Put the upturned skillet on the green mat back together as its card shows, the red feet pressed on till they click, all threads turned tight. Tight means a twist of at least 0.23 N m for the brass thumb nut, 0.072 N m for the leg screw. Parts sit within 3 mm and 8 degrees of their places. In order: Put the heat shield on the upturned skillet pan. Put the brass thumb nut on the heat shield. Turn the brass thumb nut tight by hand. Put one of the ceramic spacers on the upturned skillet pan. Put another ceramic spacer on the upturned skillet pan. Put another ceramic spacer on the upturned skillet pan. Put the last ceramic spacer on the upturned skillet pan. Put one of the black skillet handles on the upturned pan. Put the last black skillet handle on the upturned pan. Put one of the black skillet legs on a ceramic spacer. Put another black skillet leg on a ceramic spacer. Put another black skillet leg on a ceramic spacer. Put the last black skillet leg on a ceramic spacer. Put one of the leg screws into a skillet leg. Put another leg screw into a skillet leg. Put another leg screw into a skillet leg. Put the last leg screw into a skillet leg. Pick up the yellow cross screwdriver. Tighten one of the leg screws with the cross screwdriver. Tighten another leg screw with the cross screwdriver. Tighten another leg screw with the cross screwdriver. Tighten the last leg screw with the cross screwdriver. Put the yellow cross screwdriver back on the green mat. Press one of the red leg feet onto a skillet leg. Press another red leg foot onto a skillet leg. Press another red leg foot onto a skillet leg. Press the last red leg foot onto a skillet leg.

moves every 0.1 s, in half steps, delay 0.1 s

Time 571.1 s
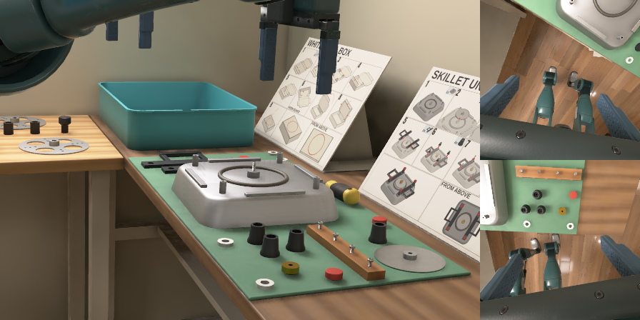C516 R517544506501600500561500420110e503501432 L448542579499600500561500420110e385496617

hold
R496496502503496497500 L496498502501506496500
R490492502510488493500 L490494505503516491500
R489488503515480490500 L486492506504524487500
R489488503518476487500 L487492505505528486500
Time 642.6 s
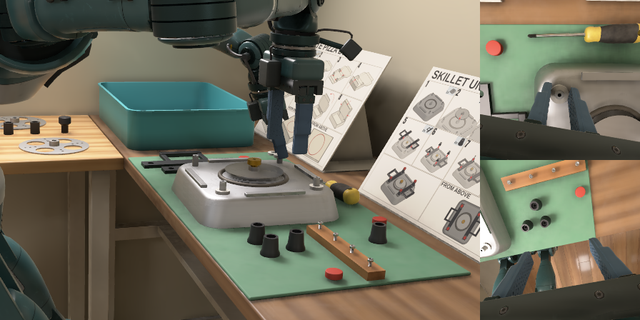C516 R517566513500600500537500407080e485515444 L522600618527596504513501401025e445529655

L500514500499500499510
hold
hold
hold
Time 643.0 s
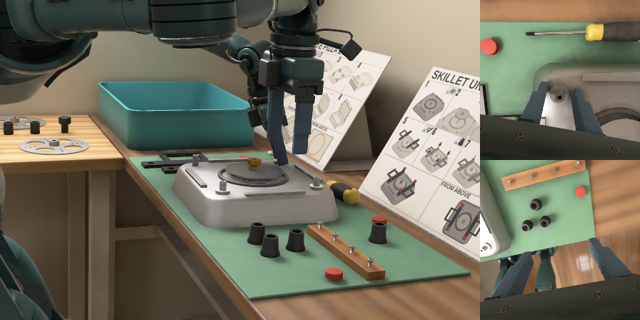C516 R517566513500600500537500407080e485515444 L522602618528596504513500401035e445531655

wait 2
L500480500
L500456506501498501507
L497438533500492500500
L491436565500484500500
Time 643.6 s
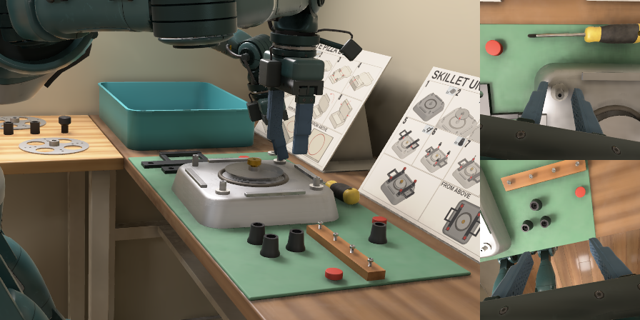C516 R517567513500600500537500407080e485515444 L522598619527596504513501401038e445529655

L488452595499474501500
L488474609500468503500
L490490616500464503500
L489498618500462500500
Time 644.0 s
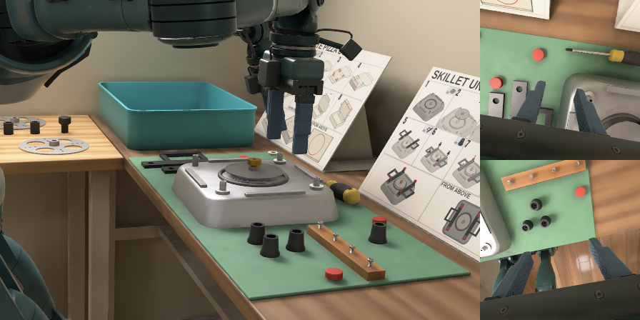C516 R517566513500600500537500407080e485515444 L520587637526596509531501405042e438524662

L487506619500462500500
L490514619501464499500e481500515
Re499492499 L495526613501464499500
L498538608501466499500
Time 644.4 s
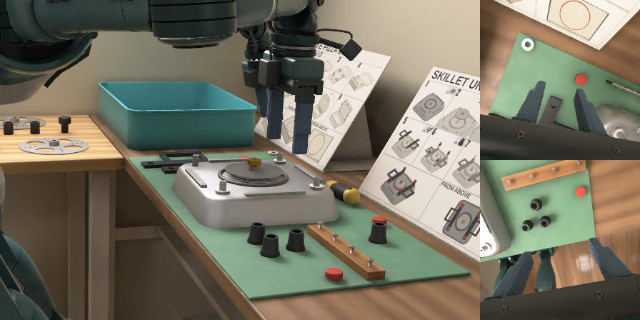C516 R517567513500600500537500407080e485515444 L517589663522596515555501417042e432524667

L502556583501476499500
L509564561501486499500
L512556531501494499500
L510538512
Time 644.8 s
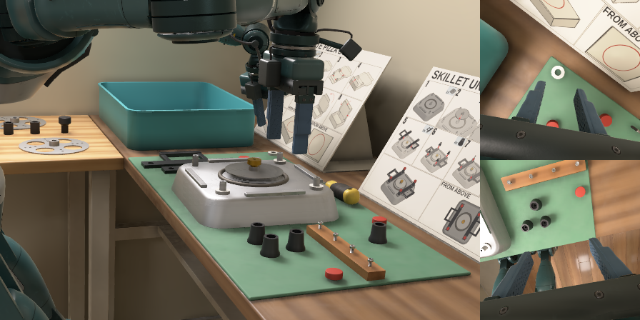C516 R517566513500600500537500407080e485514444 L517599681519596520570501429042e434529665

L506520503
hold
hold
hold
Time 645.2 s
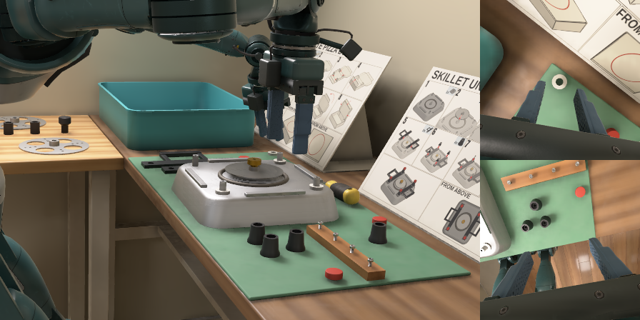C516 R517566513500600500537500407080e485514444 L519605683519596520571501429042e436532663

L503516503
L507532507
L509542508
L509538508
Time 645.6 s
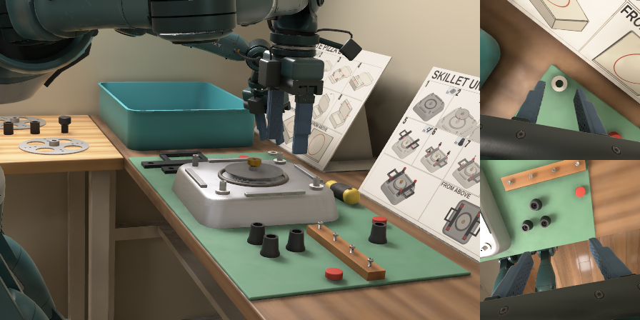C516 R517566513500600500537500407080e485514444 L519608684519596520571501429042e438534661

L504530507
L504518504
L503508503
hold
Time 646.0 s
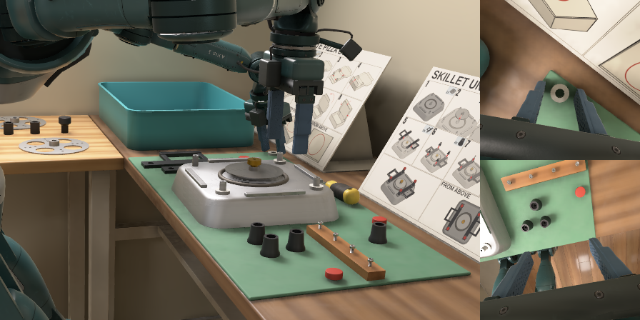C516 R517566513500600500537500407080e485514444 L520614685519596520571501429042e441538657

hold
L500500500501500501460
L500500500501500501460
L500500500500500500462
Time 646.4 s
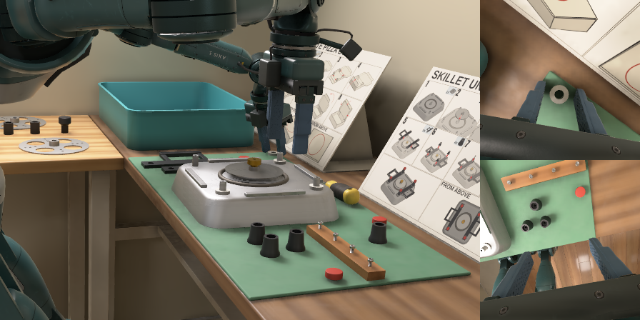C516 R517566513500600500537500407080e485514444 L521615685519596521571501429037e441538657

hold
hold
hold
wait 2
L495480490
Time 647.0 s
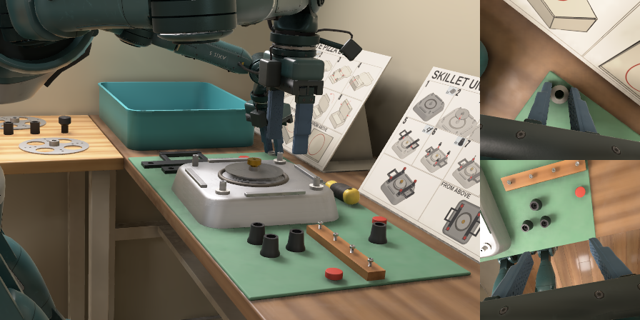C516 R517566513500600500537500407080e485514444 L521615685519596521571501429025e441538657

L488460478500502500500
L474450451499514501500
L462454424499524504500
L451456405497536506500
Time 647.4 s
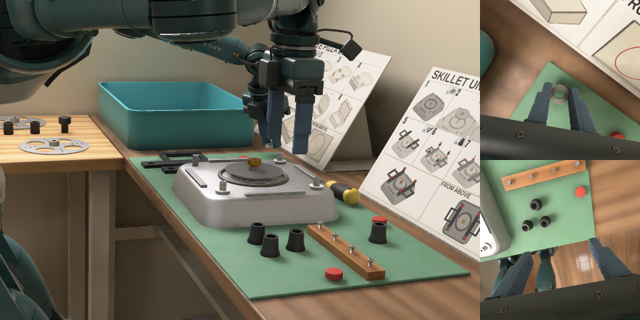C516 R517567513500600500537500407080e485514444 L518608680520596520568501426025e436533663

L447460396496546507500
L447464393496550504500
L447468390497552503500
L447468390497552503500
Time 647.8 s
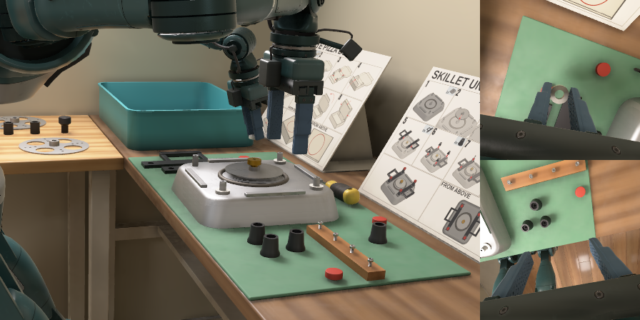C516 R517567513500600500537500407080e485514444 L508599659522597512542502409025e425527671

L445468389496554502500
L445468389497554500500
L445468389499554499500
L447468390500552497500
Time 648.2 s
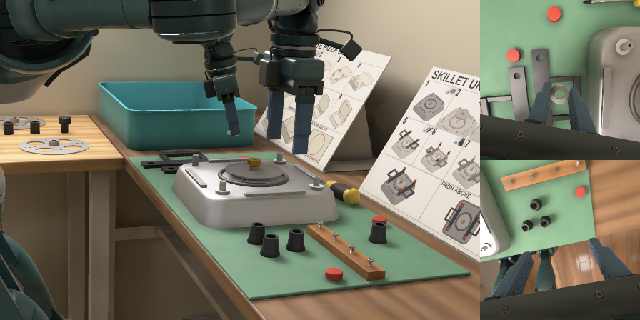C516 R517566513500600500537500407080e485514444 L496592635525597501504500400025e420524674

L448470391498550496500
L450476396498542496500e518488492
L454482405500532497500e528490488
L467496433499518499500e525496488
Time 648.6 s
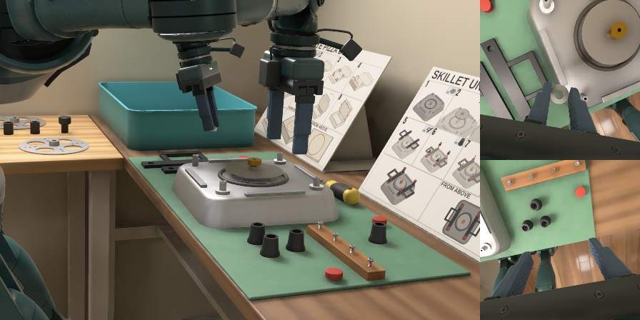C516 R517567513500600500537500407080e485514444 L485585613527596492469500405025e422522673

L482510464
L494514486
L498508496
hold
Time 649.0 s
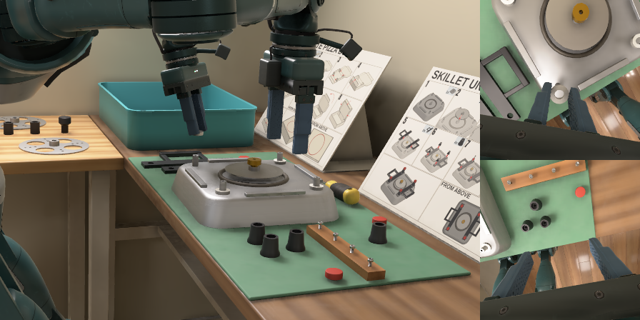C516 R517566513500600500537500407080e485514444 L480586603526596489462500408025e425522671

hold
L500514500
L500530500
L499538499
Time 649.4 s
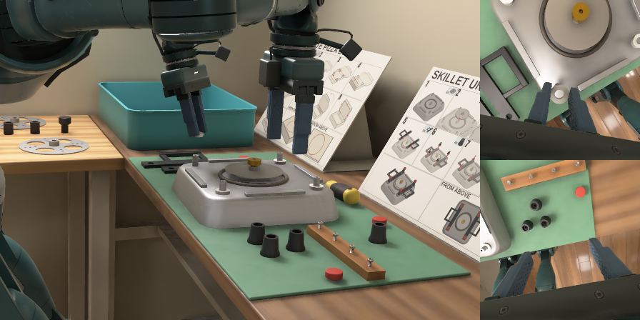C516 R517566513500600500537500407080e485514444 L480587603526596489462500408025e426522671

L500538500
L500532500
L500526500
L500516500
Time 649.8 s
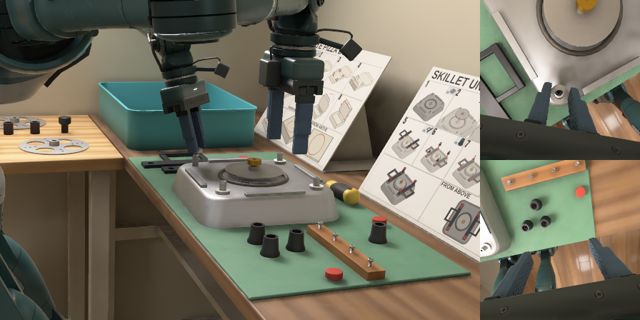C516 R517566513500600500537500407080e485514444 L480595603526596489462500408025e426527671

L500510500
L500506500
L500502500500502500500
hold
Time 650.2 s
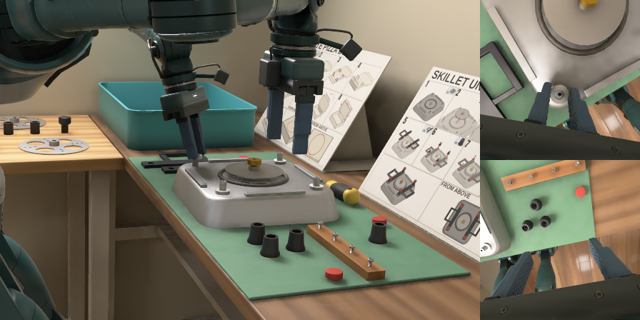C516 R517566513500600500537500407080e485514444 L480598603526596489462500408025e426528671

hold
L500510500
L500520500
L500520500
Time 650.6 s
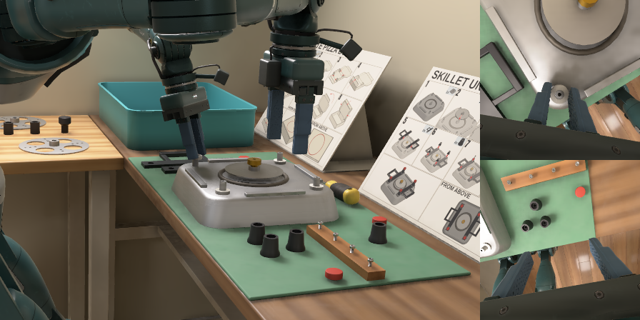C516 R517566513500600500537500407080e485514444 L480598603526596489461500408025e426528670

L500514500500500500510
hold
hold
hold
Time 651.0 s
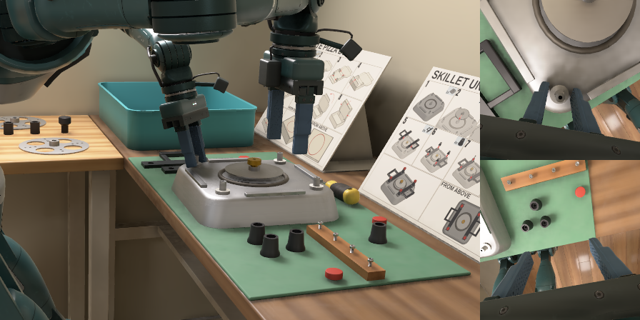C516 R517566513500600500537500407080e485514444 L479601603526596489461500408035e426530670

hold
hold
L500478500
L500456506500496500508
L504444537497480509500
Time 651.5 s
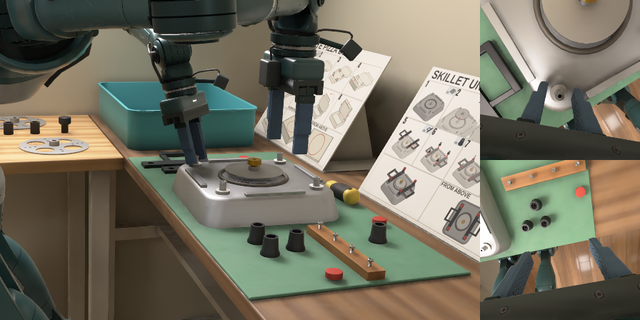C516 R517567513500600500537500407080e485514444 L480598603527596489461500408036e426529670

L510446572496464519500
L515464599497450524500
L517488608500440527500
L515508613502436527500
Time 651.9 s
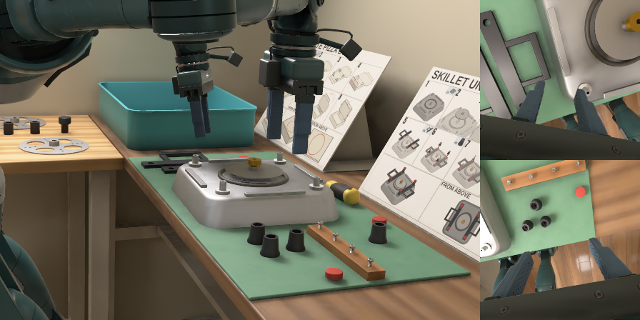C516 R517566513500600500537500407080e485514444 L482589619516599493490495401043e421523674

L517524608504438525500
L512548587504450520500e506512497
L508564556505466513500e511518494
L504560528503482506500e511518494
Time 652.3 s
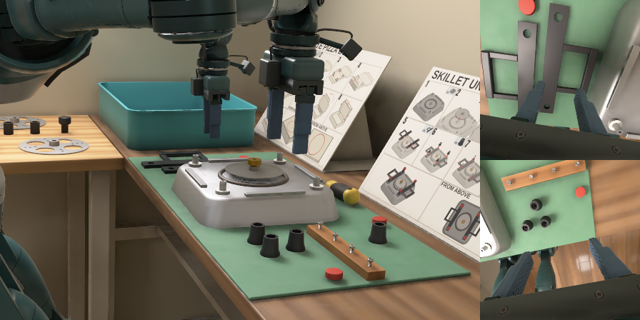C516 R517566513500600500537500407080e485513444 L485596640500600499532499405043e420524674

L500542508
L500520503
hold
hold
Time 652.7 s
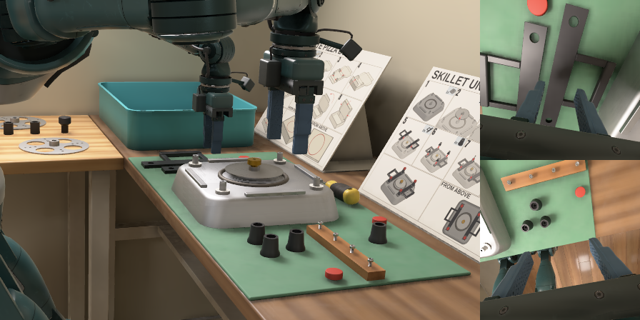C516 R517566513500600500537500407080e485514444 L485604642499600500536500407043e421527673

hold
L500516497
L499534499
L500542500501500501500
L501540501
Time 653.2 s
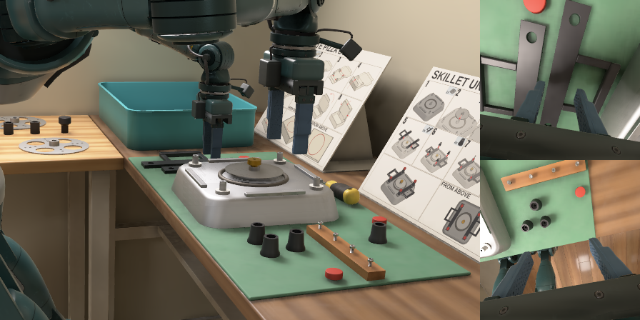C516 R517566513500600500537500407080e485514444 L485609642499600500536501407043e421529673

L500530500
L500518500
L500508500
hold
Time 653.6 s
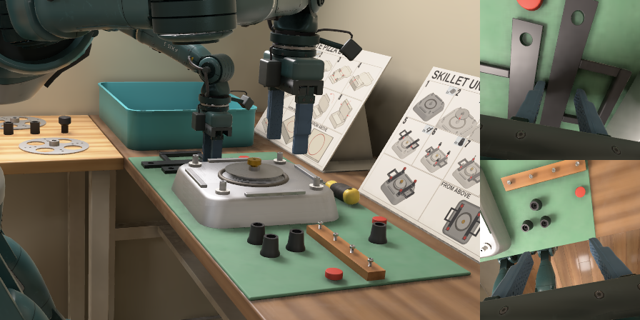C516 R517566513500600500537500407080e485514444 L485614642498600500536501407043e423532672

L500500500
L500500500500500500460
L500500500500500500460
L500500500500500500460
L500500500500500500467
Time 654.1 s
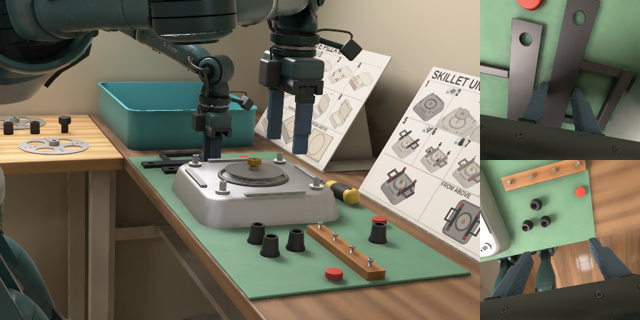C516 R517566513500600500537500407080e485514444 L485614642498600501536501407032e423532672

hold
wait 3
L500476500
L501446499
L507414493500490500500
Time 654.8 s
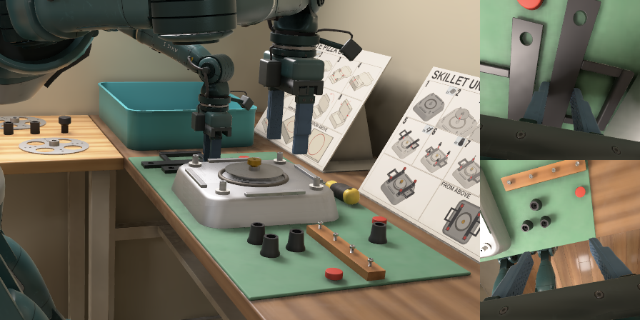C516 R517567513500600500537500407080e485514444 L484613642498600501536501407031e423531672

L512396484500478500500
L530408468500458500500
L545434452500442500500
L557460441500434500500e565480462
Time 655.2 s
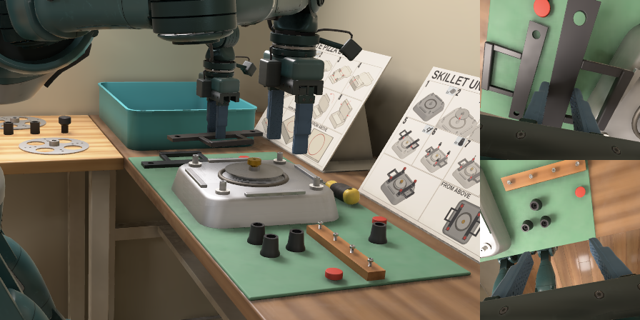C516 R517566513500600500537500407080e485514444 L488593638499600501552501414031e424524672

L561472437500434500500
L564480434499434499500
L564488434499434499500
L564494434500432500500
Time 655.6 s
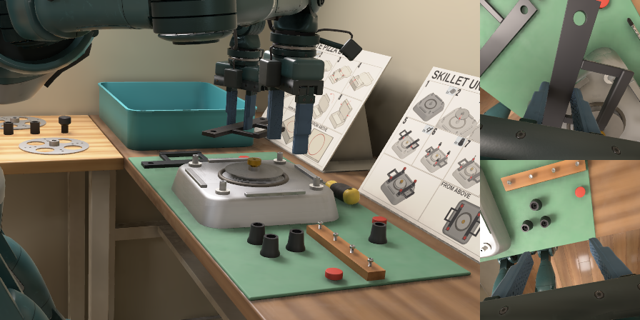C516 R517566513500600500537500407080e485514444 L501587625498600500586502449031e438521662

L564496434500432500500
L566498433500434497500
L566498433500436497500
L566502433501442499500
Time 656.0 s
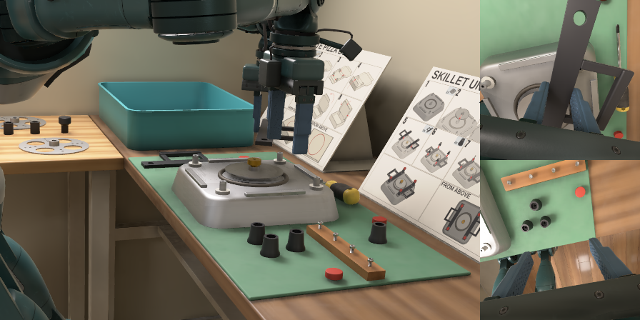C516 R517566513500600500537500407080e485514444 L515586611498600500600502497031e451522647

L561506437501450499500
L544514456500470497500
L525518476
L511514494
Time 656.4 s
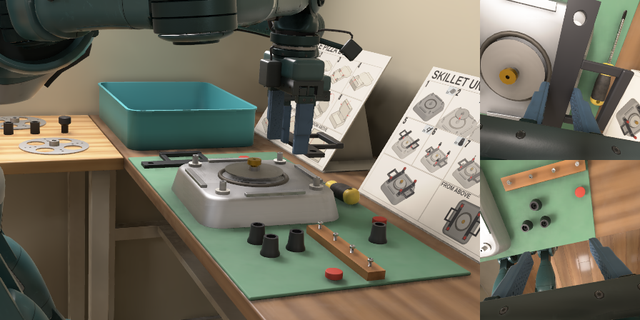C516 R517567513500600500537500407080e485514444 L527587597498600500595502532031e460524629

L503506500500500500500
L500500500
hold
L500502500
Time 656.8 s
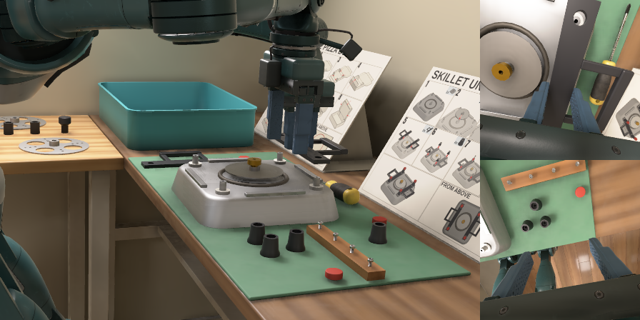C516 R517566513500600500537500407080e485514444 L528589597498600500595502533031e461525627

L501514501501500499500
L500530500
L500536500
L500534500
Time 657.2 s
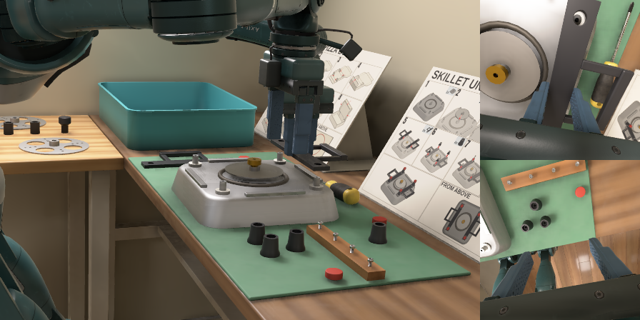C516 R517566513500600500537500407080e485514444 L528594597499600500595501533031e461526627

L500524500
L500514500
hold
L499508501
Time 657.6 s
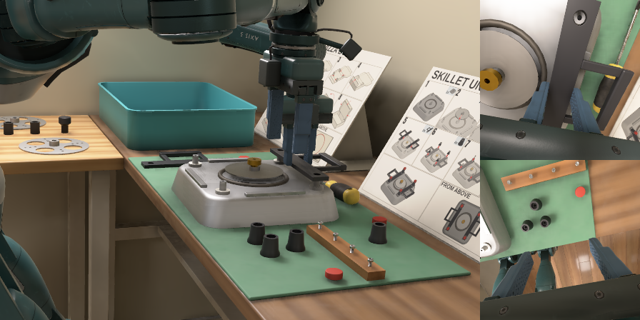C516 R517566513500600500537500407080e485514444 L528597597499600500595501532031e461529626

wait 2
L500506503
L499504504
L500506503
hold
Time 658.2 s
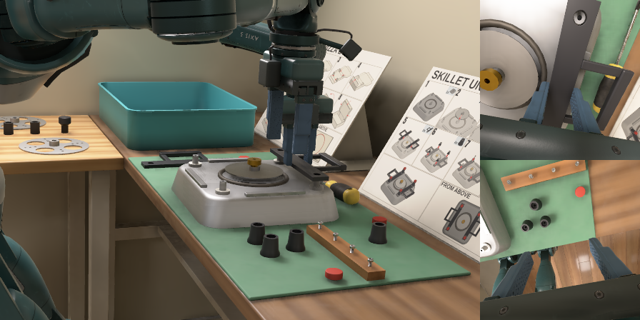C516 R517567513500600500537500407080e485514444 L528597597499600500595501532031e461529626

L501502499
hold
hold
hold
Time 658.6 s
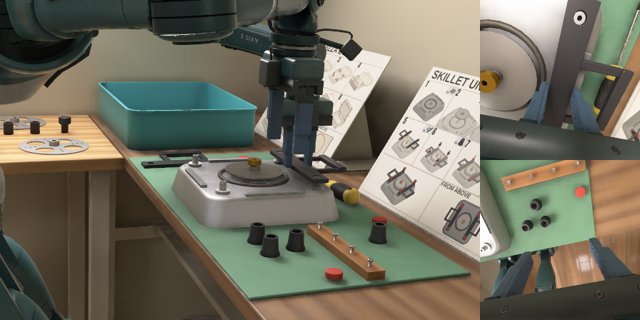C516 R517566513500600500537500407080e485514444 L528598597499600500595501533031e461530626

L500504500
L500510500
L500512500
L500508500500500500510
L499504499
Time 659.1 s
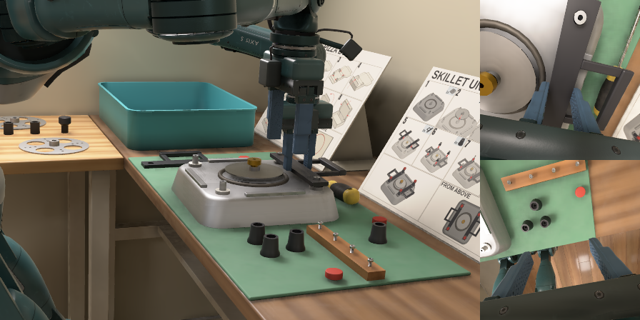C516 R517566513500600500537500407080e485514444 L528600597499600500595501533031e461530625

hold
L500502500
hold
hold
hold
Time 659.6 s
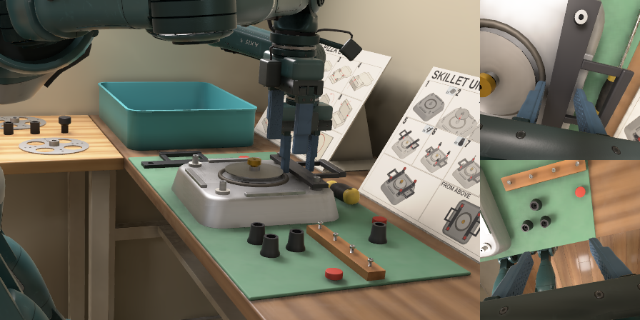C516 R517566513500600500537500407080e485514444 L528601597499600500595501533041e461531625

L493480504
L482462516500504500507
L455462545500524500500
L427476569500548500500
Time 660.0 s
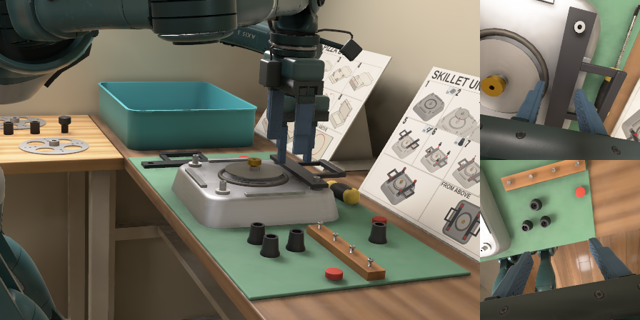C516 R517567513500600500537500407080e485514444 L525596599499600500596501529047e460528629

L414488584500564500500
L412496585500574503500
L412502585500578503500
L412504585500580503500
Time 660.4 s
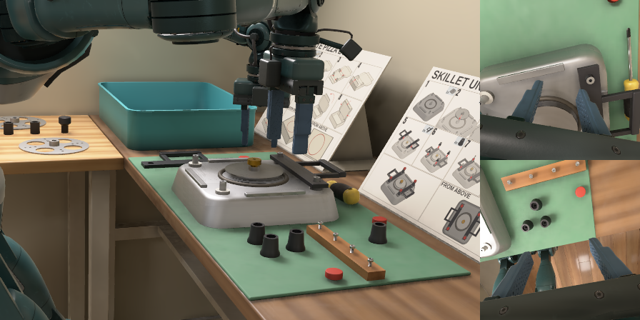C516 R517566513500600500537500407080e485514444 L508593617500600500598501481048e447525653

L412506585500580503500e411492575
L412508585499580501500e408488567
L411512584499580501500
L414516581501576501500
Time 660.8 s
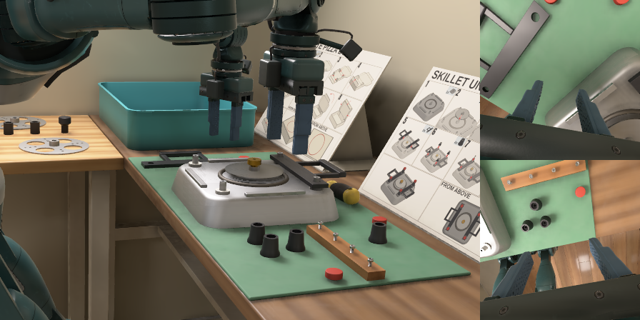C516 R517567513500600500537500407080e485514444 L489594635499600500571500429048e428523669

L423526573501562501500
L436536563501544501500
L460538540500522500500
L482534516
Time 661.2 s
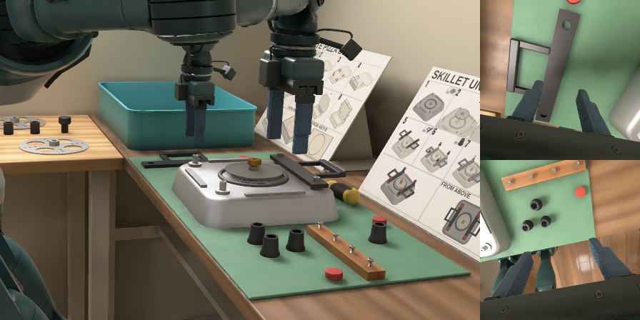C516 R517566513500600500537500407080e485514444 L473600650499600501537501407048e409524678

L496520504
L499508501500500503500
hold
hold
